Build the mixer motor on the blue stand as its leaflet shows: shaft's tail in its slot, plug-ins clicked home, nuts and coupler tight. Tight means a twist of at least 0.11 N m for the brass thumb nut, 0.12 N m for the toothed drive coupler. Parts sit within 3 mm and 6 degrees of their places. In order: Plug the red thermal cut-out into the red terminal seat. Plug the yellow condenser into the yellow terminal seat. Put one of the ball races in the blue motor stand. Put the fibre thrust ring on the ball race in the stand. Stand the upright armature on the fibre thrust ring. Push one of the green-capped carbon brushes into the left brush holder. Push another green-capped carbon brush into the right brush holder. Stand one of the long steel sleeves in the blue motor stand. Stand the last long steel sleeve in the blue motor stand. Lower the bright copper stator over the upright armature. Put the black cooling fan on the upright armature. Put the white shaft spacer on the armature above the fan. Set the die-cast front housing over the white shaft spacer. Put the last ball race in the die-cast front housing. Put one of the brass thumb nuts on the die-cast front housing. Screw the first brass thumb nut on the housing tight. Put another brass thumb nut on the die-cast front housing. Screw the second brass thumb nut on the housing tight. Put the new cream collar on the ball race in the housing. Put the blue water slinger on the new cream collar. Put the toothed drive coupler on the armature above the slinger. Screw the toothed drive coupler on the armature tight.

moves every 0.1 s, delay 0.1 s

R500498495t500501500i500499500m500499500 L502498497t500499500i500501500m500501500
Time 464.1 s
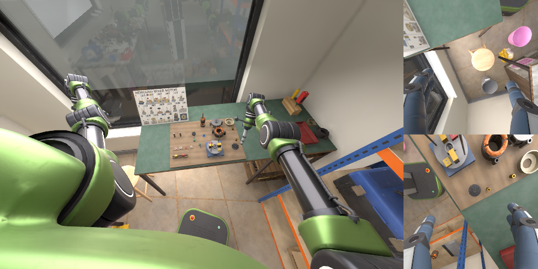C555 R568682378500600500530500595126t500425646i512574647m488574647e564596314 L339658384500600500470500405126t500575645i512426647m488426647e396595331

R501502494500504500500t500509500i500491500m500491500 L507504498501502498500t500491500i500509500m500509500
R502508492500510499500t500512500i500488500m500488500e502513494 L514513500503504496500t500488500i500512500m500512500
R504514490500518498500t500511500i500489500m500489500e505525490 L528523505504508494500t500489500i500511500m500511500
R507518488499525498500t500510499i500490499m500490499e507532483 L541527512504512493500t500489500i500511500m500511500
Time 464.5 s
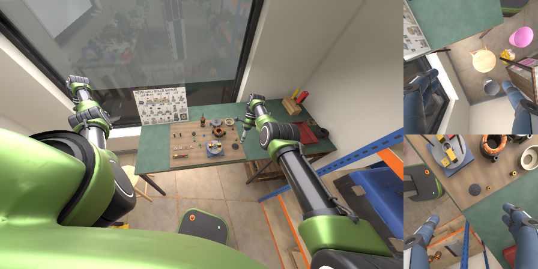C555 R568684378501600500537500593111t500435646i512563647m488563647e565597314 L341661385503600501467502406112t500565646i512436647m488436647e397597331

R510518487500529498500t500511500i500489500m500489500e509537481 L553528516502515496500t500489500i500511500m500511500
R513517486500532499500t500511500i500489500m500489500e511540477 L559527518501518499500t500489500i500511500m500511500
R514514486501532500500t500512500i500488500m500488500e511540473 L563525517500519503500t500489500i500511500m500511500
R515512486501532500500t500511500i500489500m500489500 L563524515501520506500t500489500i500511500m500511500
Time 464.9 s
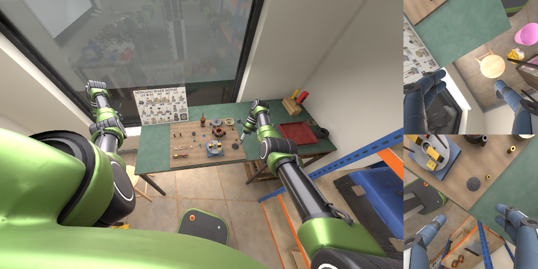C555 R572691374503600498566499575086t500448646i512551647m488551647e567611307 L359671391508600503451506413086t500552646i512449647m488449647e406610329

R517511488502532500500t500511500i500489500m500489500 L564523511502521507500t500489500i500511500m500511500
R518511489502533500500t500512500i500488500m500488500 L564523508503522506500t500489500i500511500m500511500
R520510489503533501500t500512500i500488500m500488500 L564522505503523504500t500489500i500512500m500512500
R523510489503533501500t500512500i500488500m500488500 L564521503503523502500t500488500i500512500m500512500
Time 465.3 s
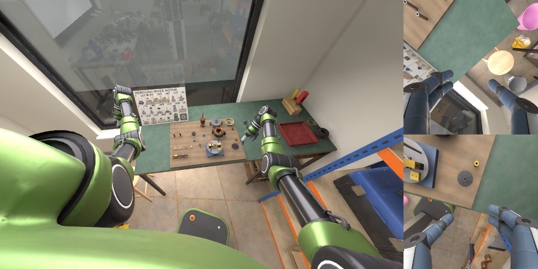C555 R577695371503600499590498544058t500462646i512537647m488537647e570623297 L380679395501600504430503429059t500539646i512462647m488462647e421625325

R533509487502527500500t500512500i500488500m500488500 L564521500503523501500t500488500i500512500m500512500
R546509484501518500500t500503500i500499500m500499500 L565521496503523500500t500495499i500504499m500504499
R558506482501509500500t500510497i500493498m500493498 L565521492502522500500t500486496i500511497m500511497
R564500481501504500500t500505500i500495500m500495500 L565521488502522500500t500496499i500503499m500503499
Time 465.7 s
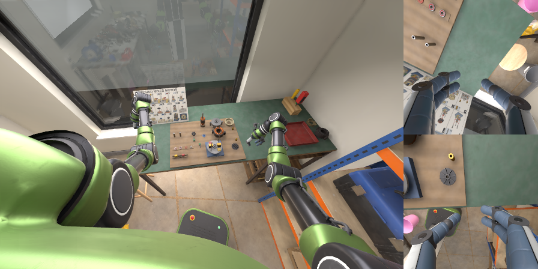C555 R589698367502600500599498516037t500473646i512527647m488527647e575630289 L403687396501600507413504451037t500527645i512473646m488473646e435637317

R566493482i500495500m500495500 L564520484502521499500t500488496i500510498m500510498
R565486483t500500501i500499500m500499500 L563520479502519499500t500503502i500500502m500500502
R561480485t500512496i500491497m500491497 L561520475502517499500t500495499i500504500m500504500
R555476487t500501500i500498500m500498500 L559520471501516499500t500505502i500497501m500497501
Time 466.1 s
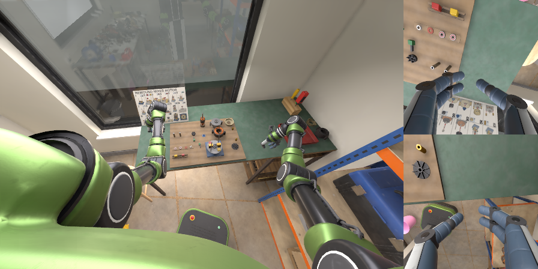C555 R611696361502600501599498513026t500478645i512522646m488522646e585628287 L424694390503600508404505474023t500520644i512480646m488480646e444645306

R545476489t500498501i500500501m500500501 L557519467501512499500
R534479491 L555519464
R521485494 L553519460500503499500
Rt500499500 L550518457
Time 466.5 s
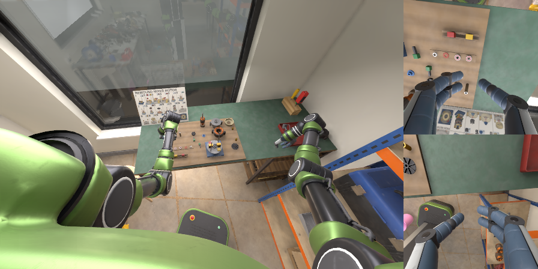C555 R626689358502600501599498513024t500479646i512520647m488520647e594622288 L444701379504599509401506486027t500523645i512478646m488478646e450652292

R502496498 L548517454
L545516451
L542516448
R499499499 L539515445500500498500
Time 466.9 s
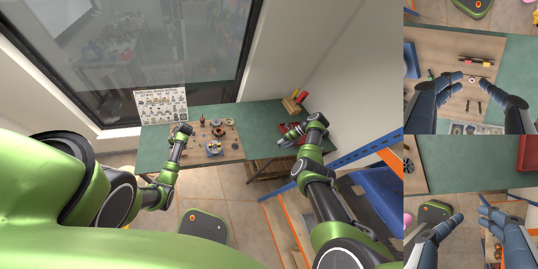C555 R628688358502600501599498514025t500479646i512520647m488520647e596620288 L461707363505599509401506487028t500523645i512478646m488478646e452655279

L534514445500500497500
L529512447
L523510455
L516507465499500501500
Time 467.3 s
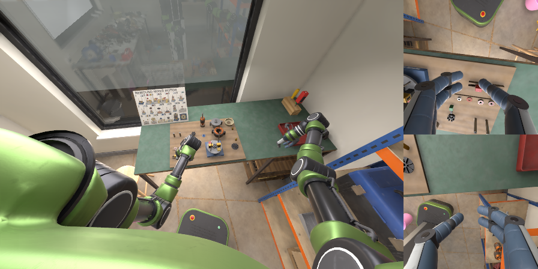C555 R628688358502600501599498514025t500479646i512520647m488520647e596620289 L473712345506599509401508487028t500523645i512478646m488478646e450657265

L510504478
L504502488
hold
hold
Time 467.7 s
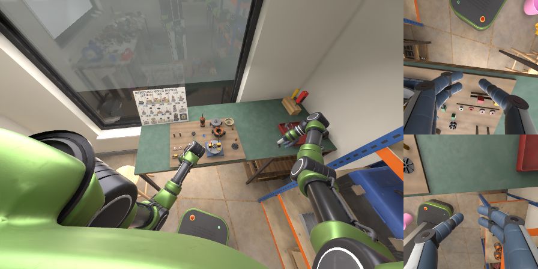C555 R628688358502600501599498514025t500479646i512520647m488520647e596620289 L476713337505599509401506487028t500523645i512478646m488478646e447657260

hold
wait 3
R498498497 L499499499
hold
hold
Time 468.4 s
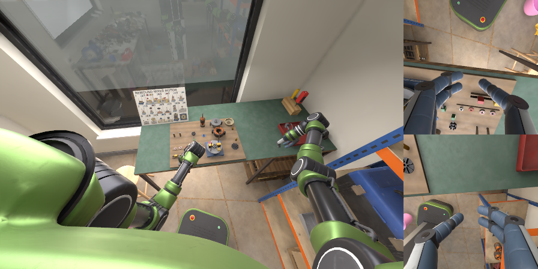C555 R628688358502600501599498514025t500479646i512520647m488520647e596620289 L476713337505599508401506487028t500523645i512478646m488478646e447657260

R498498498
hold
hold
hold
R499499499 B503500504
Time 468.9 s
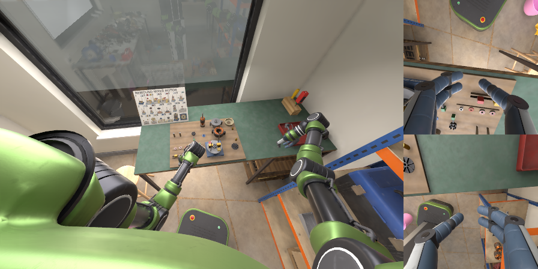C555 R628687358502600501599498513025t500479646i512520647m488520647e595621288 L476713337505599508401506487028t500523645i512478646m488478646e447657260

B510499514
B521498529
B531497543
B540496554
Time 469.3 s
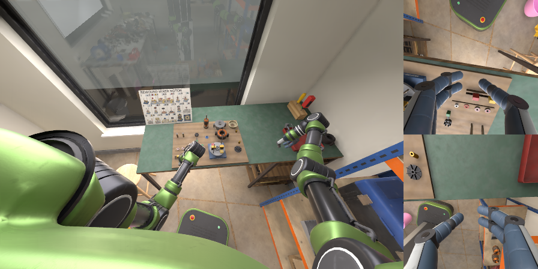C555 R628687359502600502599498513025t500479646i512520647m488520647e596620288 L477713339505599509401507487028t500523645i512478646m488478646e448657262

B546496562
B549497567
B548497568
B545497564
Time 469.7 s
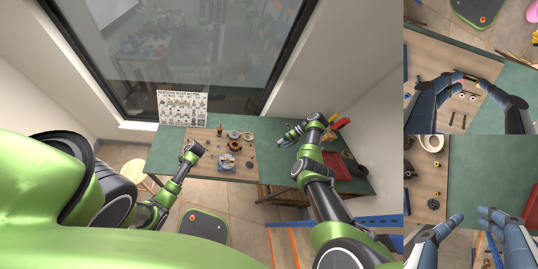C555 R627688358502600501599498514025t500479646i512520647m488520647e595620283 L476713337505600508401506487028t500523645i512478646m488478646e446657258

B540498556
B532498545
B522498532
B512498517
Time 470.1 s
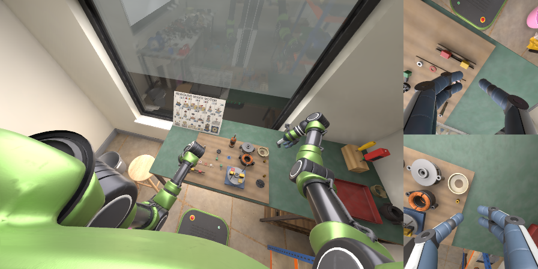C555 R628687357502600500599498514025t500479646i512520647m488520647e595621284 L476713336505600508401507487028t500523645i512478646m488478646e447657257

hold
hold
hold
hold
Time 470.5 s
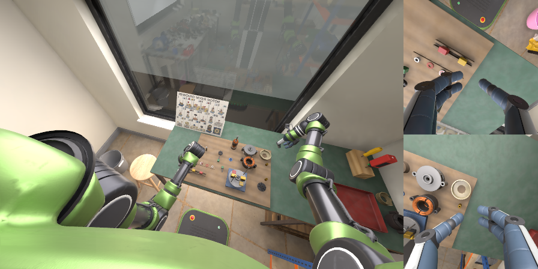C555 R628687357502600501599498514025t500479646i512520647m488520647e595622288 L476713337505599509401506487028t500523645i512478646m488478646e447657259

hold
hold
hold
hold
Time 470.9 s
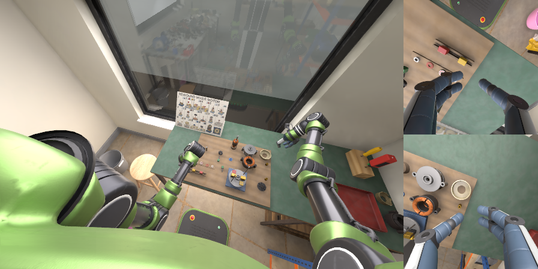C555 R628687358502600501599498514025t500479646i512520647m488520647e595620288 L476713337505600508401506487028t500523645i512478646m488478646e447657259

hold
L504499497501501497500
L511500496501502494500
R499499500 L528505492503505495500
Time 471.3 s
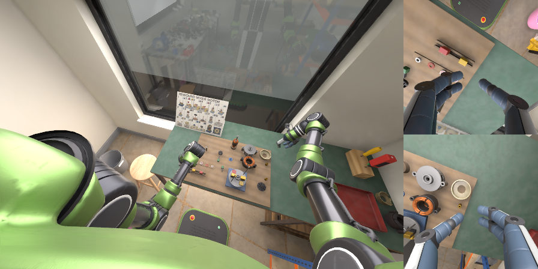C555 R628687358502600501599498513025t500479646i512520647m488520647e595621289 L477713337507599509401508488028t500523645i512478646m488478646e447657260

L542510488504508497500
L547515486500509500500
L543516487496509501500
L530513491494506503500
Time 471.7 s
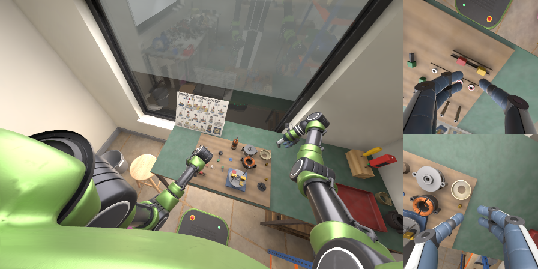C555 R628687358502600501599498514025t500479646i512520647m488520647e595620289 L491717333510599510401511496028t500523645i512478646m488478646e447657260

L517509495495504505500
L507504498
L502502499499501502500
hold
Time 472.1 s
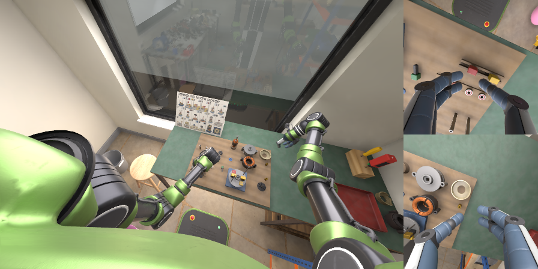C555 R628687358502600501599498514025t500479646i512520647m488520647e595621288 L497720331506600505400506501028t500523645i512478646m488478646e452657265

hold
hold
hold
L499507500498499502500
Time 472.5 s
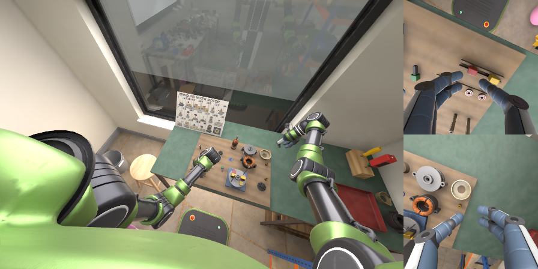C555 R628687358502600501599498514025t500479646i512520647m488520647e595621289 L497720332506600504400506501028t500523645i512478646m488478646e452657266

L500514500496498504500
L500518500496498504500
L500517500
L499514499
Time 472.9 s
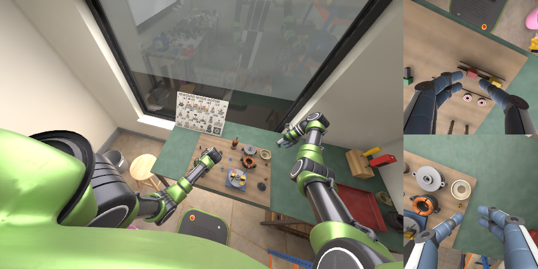C555 R628687358502600501599498514025t500479646i512520647m488520647e595621288 L497725332502600501400502499028t500523645i512478646m488478646e455657268

L499511499
L499508499
L499505500
L499503500
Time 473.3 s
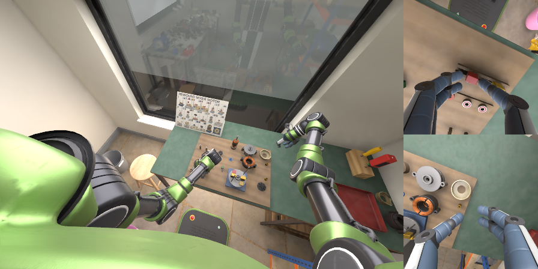C555 R628687358502600501599498514025t500479646i512520647m488520647e595621288 L497729331501600500400501499028t500523645i512478646m488478646e456657269

hold
hold
hold
Lt500493500i500506501
Li500505501
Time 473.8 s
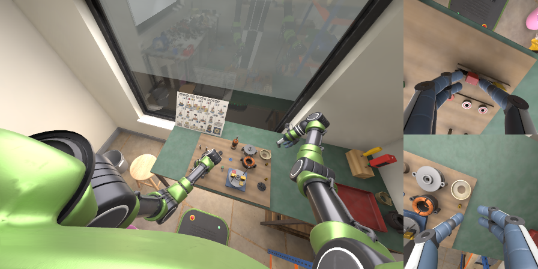C555 R628687358502600501599498514025t500479646i512520647m488520647e595621288 L497729332501600500400501499028t500523645i512478646m488478646e456657269

Li500506501
Li500507500
Lt500498500i500508499
Lt500497501i500509499
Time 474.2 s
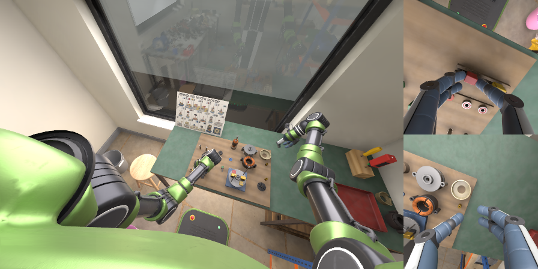C555 R628687358502600501599498514025t500479646i512520647m488520647e595621288 L497729332501600500400501499019t500517645i512483648m488478646e456657269

Lt500495501i500510498
Lt500494500i500511496
Lt500493498i500512495
Lt500492496
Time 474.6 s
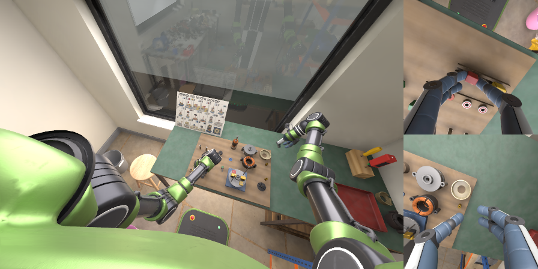C555 R628687358502600501599498514025t500479646i512520647m488520647e595621289 L497729332501600501400501499018t500517647i512485648m488478646e456657269

hold
hold
hold
hold
L499494499
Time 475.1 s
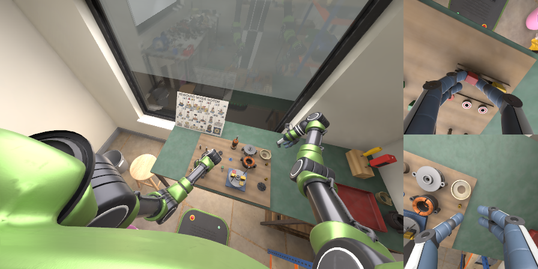C555 R628687358502600501599498514025t500479646i512520647m488520647e595621288 L497729332501600500400501499018t500516646i512485648m488478646e456657269

L499488499500500499500
L502483499503500496500
L507480498506500492500
L522475497509500488500
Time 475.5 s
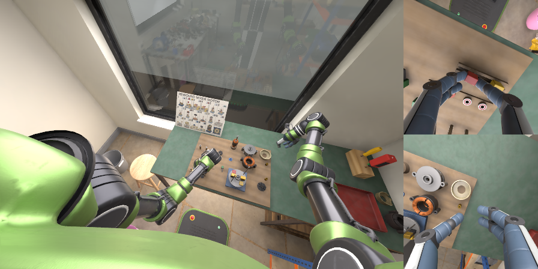C555 R628687358502600501599498514025t500479646i512520647m488520647e595621288 L497726332503600501400503499018t500516646i512485648m488478646e455657268

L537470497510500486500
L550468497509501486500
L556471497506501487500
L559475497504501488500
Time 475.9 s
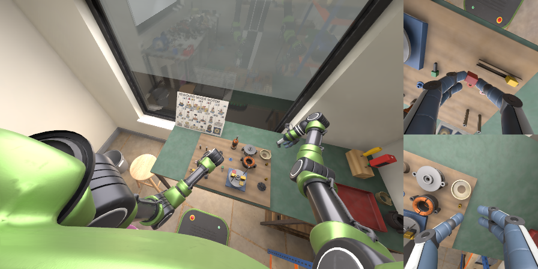C555 R628687358502600501599498514025t500479646i512520647m488520647e596621289 L509717331518598512402518500017t500516646i512485648m488478646e453657265

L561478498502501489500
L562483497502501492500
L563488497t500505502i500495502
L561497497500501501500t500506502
